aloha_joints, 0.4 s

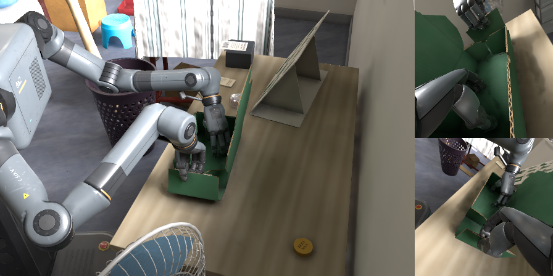R joints 38 49 -35 113 69 -85 -12, 530 -144 106, -8 -25 -97, 39 88 -26, 0, tips 16 35 123, 24 48 122, 6 51 124, -13 52 122. L joints 36 19 -21 82 58 -80 -44, 616 75 18, 1 -1 -100, -27 96 -1, 71, tips 17 -2 123, 27 -89 125, 6 -89 124, -16 -90 121. Torso joints 646. Base. Camera 565 -964 926, 2 76 -64, 100 -4 -2
[0.620, 0.332, -0.375, 1.428, 1.007, -1.388, -0.769, 0.74, 0.017, -0.002, 0.123, 0.027, -0.089, 0.125, 0.006, -0.089, 0.124, -0.016, -0.090, 0.121, 0.656, 0.863, -0.608, 1.979, 1.199, -1.485, -0.217, 0.00, 0.016, 0.035, 0.123, 0.024, 0.048, 0.122, 0.006, 0.051, 0.124, -0.013, 0.052, 0.122, 0.646, 0.000, 0.000, 0.000]

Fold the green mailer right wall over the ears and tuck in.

[0.619, 0.327, -0.382, 1.391, 1.008, -1.373, -0.788, 0.72, 0.017, -0.004, 0.124, 0.027, -0.090, 0.125, 0.006, -0.090, 0.124, -0.016, -0.090, 0.121, 0.848, 0.743, -0.707, 1.876, 1.170, -1.604, -0.116, 0.00, 0.020, 0.059, 0.113, 0.023, 0.041, 0.118, 0.006, 0.044, 0.120, -0.012, 0.044, 0.118, 0.645, 0.000, 0.000, 0.000]
